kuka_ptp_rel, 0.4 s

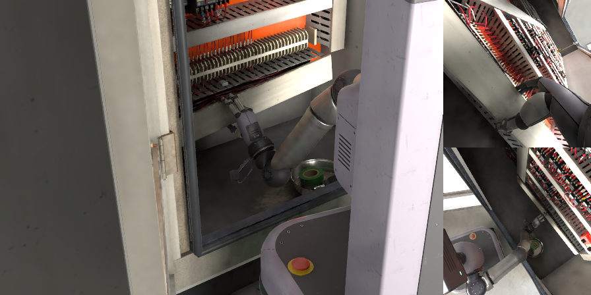R joints 79 -11 26 59 -23 101 -29, 608 95 296, 98 19 -2, 0 10 100, 68, tips 13 -2 105, 20 79 105, 5 79 105, -9 37 47. Torso joints 151. Camera -789 563 1066, 82 -26 -51, -33 -94 -4

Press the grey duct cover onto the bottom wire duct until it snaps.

PTP_REL {A1 -2.14, A2 -1.00, A3 0.28, A4 -5.99, A5 0.26, A6 -3.07, A7 1.86}
GRIP(53.7)
